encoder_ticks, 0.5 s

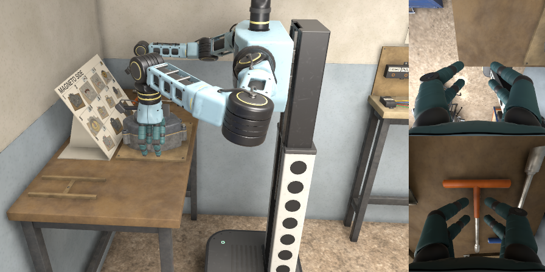R joints 49 49 -41 64 61 -92 98, 536 -440 875, 0 0 -100, -9 -100 0, 26, tips 18 -21 131, 19 21 131, -19 21 131, -19 -21 131. L joints 68 89 -59 132 -84 97 -46, 344 320 1031, 0 -1 -100, 0 -100 1, 44, tips 19 31 131, 19 -30 131, -19 -31 131, -19 30 131. Torso joints 722. Base. Camera 155 1162 1520, 5 -88 -47, -100 -6 0
2603,2611,1584,2778,2740,1004,3166,26,18,-21,131,19,21,131,-19,21,131,-19,-21,131,2821,3055,1378,3550,1092,3148,1523,44,19,31,131,19,-30,131,-19,-31,131,-19,30,131,722,0,0,2048

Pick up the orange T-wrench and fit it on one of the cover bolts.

2586,2597,1580,2755,2731,1035,3158,16,18,-16,131,19,15,131,-19,16,131,-19,-16,131,2820,3054,1377,3549,1092,3148,1523,45,19,31,131,19,-30,131,-19,-31,131,-19,30,131,722,0,0,2048
